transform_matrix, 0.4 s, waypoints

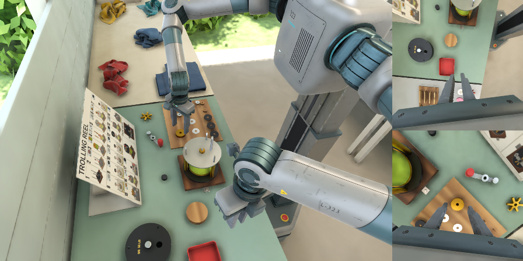R 496 -112 51, 0 0 -100, 59 -81 0, 63. L 452 431 265, 0 0 -100, -97 -25 0, 19. Base. Camera 626 639 874, -18 -65 -74, -97 23 3
right matrix: 0.807 0.591 -0.001 0.496 0.591 -0.807 -0.005 -0.112 -0.003 0.003 -1.000 0.051; gripper: 0.063
left matrix: 0.248 -0.969 0.000 0.452 -0.969 -0.248 0.002 0.431 -0.002 0.000 -1.000 0.265; gripper: 0.019
base: 0.000 0.000 0.000

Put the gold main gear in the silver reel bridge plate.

right matrix: 0.807 0.590 0.001 0.497 0.590 -0.807 -0.005 -0.111 -0.002 0.005 -1.000 0.016
left matrix: 0.248 -0.969 0.000 0.452 -0.969 -0.248 0.004 0.431 -0.004 -0.001 -1.000 0.265
